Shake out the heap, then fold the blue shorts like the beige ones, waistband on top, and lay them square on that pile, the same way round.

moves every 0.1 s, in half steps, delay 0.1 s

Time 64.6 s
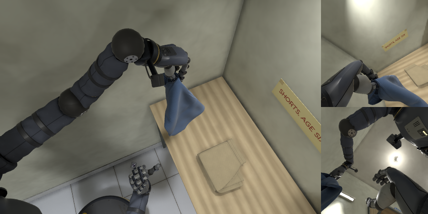C562 R476692289567433531439426472052t515513624i521580625m504580625r488581622l473583609e443721205 L503641344506600503411506454000t514462625i522449626m506448627r487453622l473451609e420649333

L505508450502490495500e497508503
L502510451502490496500e502510496
L502510451502490496500e504504495
L504508451504490495500e501500498
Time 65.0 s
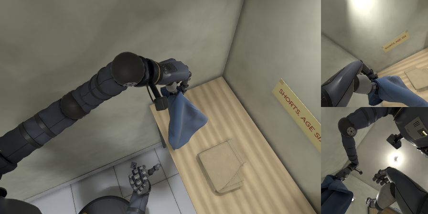C562 R476692289567433531439426472052t515513624i521580625m504580625r488581622l473583609e443721205 L504644334509599506416511448000t514462625i522449626m506448627r487453622l473451609e421652332

L504508451504490495500e500494500
L505508450502490495500e503490497
L504508451502490495500e503486497
L504508451502490496500e504482495
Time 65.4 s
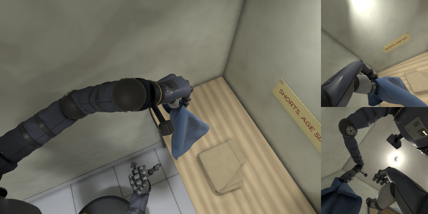C562 R476692289567433531439426472052t515513624i521580625m504580625r488581622l473583609e443722205 L505646324512599510420516442000t514462625i522449626m506448627r487453622l473451609e421651332

L502508451502490496500e508482492
L502510451504490495500e509482489
L504508456504490495500e506478492
L504506462502492496500e506478492
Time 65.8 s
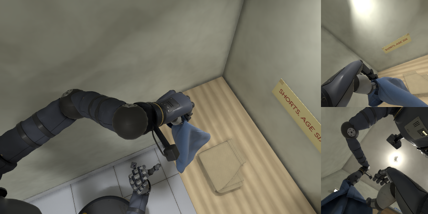C562 R476692289567433531439426472052t515513624i521580625m504580625r488581622l473583609e443721205 L506648313515598514425520436000t514462625i522449626m506448627r487453622l473451609e422647330

L502504470501494498500e502482495
L500502480501496498500e502484496
L500500491e501492498
hold
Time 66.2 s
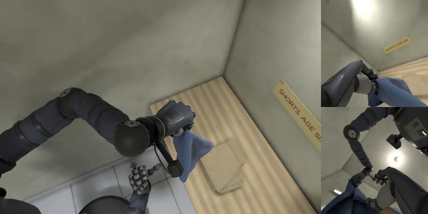C562 R476692289567433531439426472052t515513624i521580625m504580625r488581622l473583609e443721206 L507649308516598515429522434000t514462625i522449626m506448627r487453622l473451609e423643329

hold
hold
hold
L501500498
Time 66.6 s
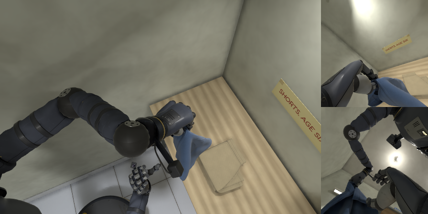C562 R476692289567433531439426472052t515513624i521580625m504580625r488581622l473583609e443721206 L507649308516598515429522434000t514462625i522449626m506448627r487453622l473451609e423643329

hold
L500500500
hold
hold
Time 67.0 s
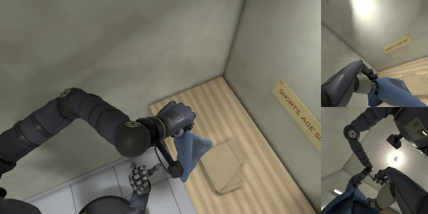C562 R476692289567433531439426472052t515513624i521580625m504580625r488581622l473583609e443721206 L507649308516598515428522434000t514462625i522449626m506448627r487453622l473451609e424643329

hold
B501500500
B508500501
B518500503
